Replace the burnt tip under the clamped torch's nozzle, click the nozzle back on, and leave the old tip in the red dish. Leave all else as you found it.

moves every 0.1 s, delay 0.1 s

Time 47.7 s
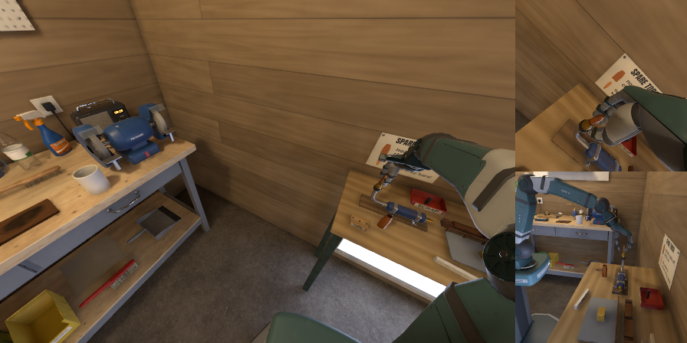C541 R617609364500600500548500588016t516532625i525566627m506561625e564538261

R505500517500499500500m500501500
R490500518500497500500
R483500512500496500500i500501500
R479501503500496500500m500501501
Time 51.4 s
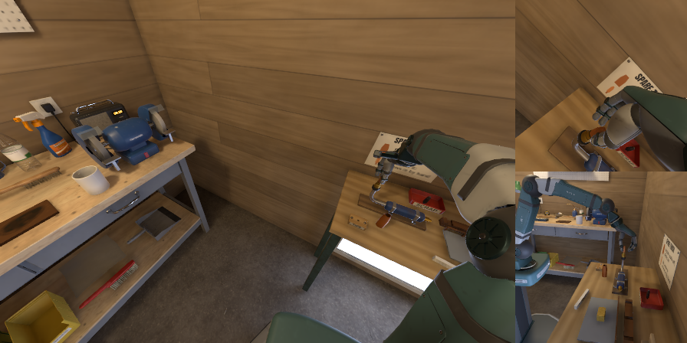C541 R613610370500600500544500590020t509526625i524561626m506561625e565540266

R499500481500502500500t503503499
R509500482500503500500t499500500
R518501486499505500500
R522502494499505501500m499489497
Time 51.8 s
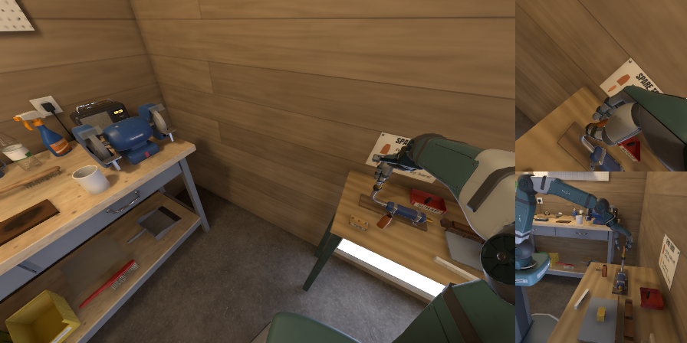C541 R612610365501600501545499589017t517534624i524561626m508571628e563538260

R522501503m499489496
R517502511500501500500i497494498m500496498
R504500517500499500500m500501500
R490500518500497500500i500499499
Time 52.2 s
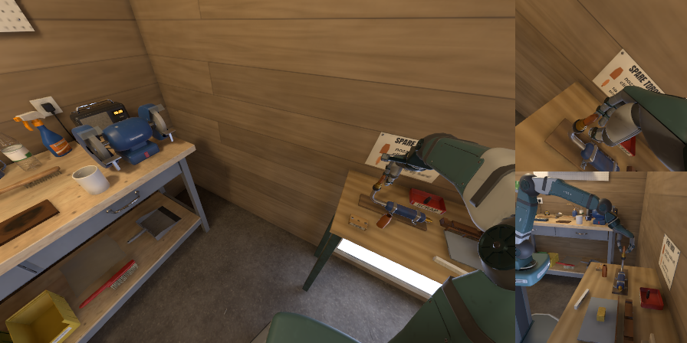C541 R619611366500600500549500587012t515533624i524562626m506559624e566539264

R483500512500496500500i500501500m500502501
R479500503500496500500t506503500m500501501
R478500496501497500500t511506500
R488500487501499500500t510509499
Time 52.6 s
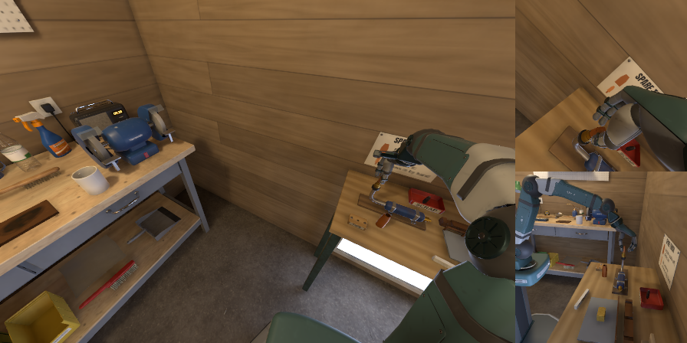C541 R613611370500600499544501590020t509526625i523561625m506561625e565540266

R499500481500502500500t502503500
R510500482500504500500t499500500
R518501486499505500500
R523501493499504500500m498489497
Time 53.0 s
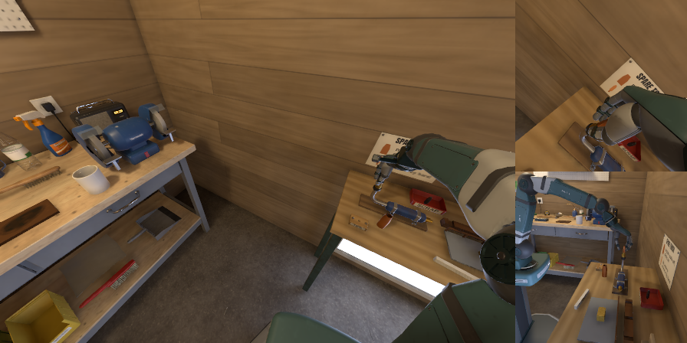C541 R612610365500600501545499589017t516533624i523561625m508570628e563538260

R522501503499503500500m499489496
R516502512i498493499m500496498
R504501518500499500500m500501500
R490500517500497500500i500499500
